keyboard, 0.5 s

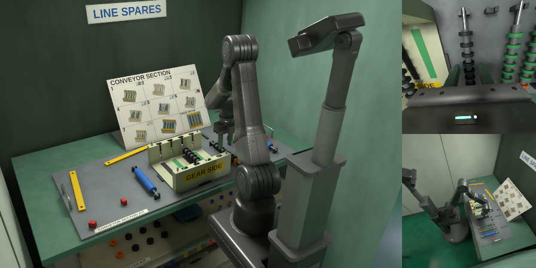R 123 803 1347, 0 100 0, 84 0 55, 42. Base. Camera 873, 1 49 87, 100 -1 0

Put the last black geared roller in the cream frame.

> d1 f22 s3
